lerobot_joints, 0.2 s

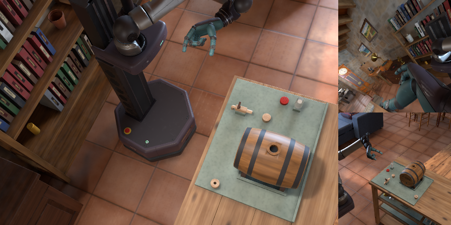R joints -64 83 -116 85 6 91 146, 456 -45 492, 29 -93 -22, -95 -30 0, 55, tips 15 -1 124, 15 94 125, 6 44 74, -10 40 66, -21 39 60. Torso joints 754. Base. Camera 892 -639 1547, -34 29 -90, 84 53 -14
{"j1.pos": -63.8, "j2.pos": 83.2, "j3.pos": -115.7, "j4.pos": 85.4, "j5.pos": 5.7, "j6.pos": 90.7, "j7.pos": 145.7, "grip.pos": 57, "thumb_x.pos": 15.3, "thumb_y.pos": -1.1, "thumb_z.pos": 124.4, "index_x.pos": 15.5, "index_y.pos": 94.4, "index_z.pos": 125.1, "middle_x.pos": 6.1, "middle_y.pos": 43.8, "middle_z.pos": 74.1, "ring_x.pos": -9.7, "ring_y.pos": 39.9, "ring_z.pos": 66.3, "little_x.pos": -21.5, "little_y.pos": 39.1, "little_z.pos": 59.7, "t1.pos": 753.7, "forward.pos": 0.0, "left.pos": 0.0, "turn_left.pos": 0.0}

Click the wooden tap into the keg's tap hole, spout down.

{"j1.pos": -70.2, "j2.pos": 84.1, "j3.pos": -112.7, "j4.pos": 92.8, "j5.pos": 10.1, "j6.pos": 82.3, "j7.pos": 144.5, "grip.pos": 40, "thumb_x.pos": 15.3, "thumb_y.pos": 10.9, "thumb_z.pos": 124.4, "index_x.pos": 15.5, "index_y.pos": 81.4, "index_z.pos": 125.1, "middle_x.pos": 6.1, "middle_y.pos": 43.8, "middle_z.pos": 74.0, "ring_x.pos": -9.8, "ring_y.pos": 39.9, "ring_z.pos": 66.1, "little_x.pos": -21.3, "little_y.pos": 39.1, "little_z.pos": 59.7, "t1.pos": 753.7, "forward.pos": -0.2, "left.pos": 0.0, "turn_left.pos": 0.0}
